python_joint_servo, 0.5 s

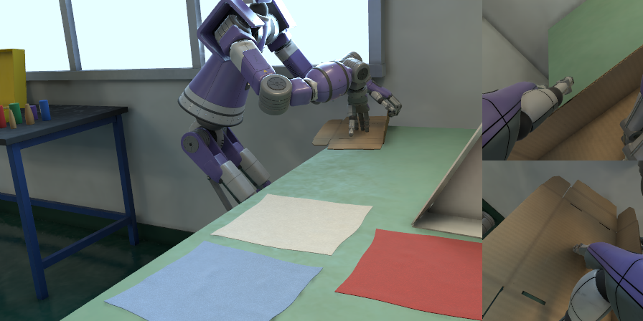R joints 71 38 -53 104 71 -83 -38, 443 -107 819, -2 -24 -97, 2 97 -24, 96, tips 15 -6 124, 25 140 101, 6 151 103, -13 131 108. L joints 57 14 -43 110 2 -98 46, 510 46 839, 0 5 -100, -100 -6 0, 0, tips 65 -96 80, 23 -81 105, 5 -84 111, -13 -79 106. Torso joints 411. Base. Camera 755 -1840 1228, -37 89 -27, 93 37 -8
right.servo_j([1.236, 0.663, -0.923, 1.815, 1.234, -1.454, -0.656])
right.gripper.move(0.096)
right.move_thumb(0.015, -0.006, 0.124)
right.move_index(0.025, 0.140, 0.101)
right.move_middle(0.006, 0.151, 0.103)
right.move_ring(-0.013, 0.131, 0.108)
left.servo_j([0.994, 0.247, -0.754, 1.922, 0.033, -1.703, 0.801])
left.gripper.move(0.000)
left.move_thumb(0.065, -0.096, 0.080)
left.move_index(0.023, -0.081, 0.105)
left.move_middle(0.005, -0.084, 0.111)
left.move_ring(-0.013, -0.079, 0.106)
torso.move(0.411)
base.move(0.000, 0.000, 0.000)

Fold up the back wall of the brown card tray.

right.servo_j([1.249, 0.642, -0.951, 1.794, 1.216, -1.485, -0.647])
right.move_thumb(0.015, -0.007, 0.124)
right.move_index(0.025, 0.140, 0.102)
right.move_middle(0.002, 0.147, 0.110)
right.move_ring(-0.012, 0.129, 0.110)
left.servo_j([0.958, 0.270, -0.788, 1.997, 0.016, -1.738, 0.839])
left.move_index(0.024, -0.080, 0.105)
left.move_middle(0.005, -0.084, 0.112)
left.move_ring(-0.012, -0.077, 0.105)
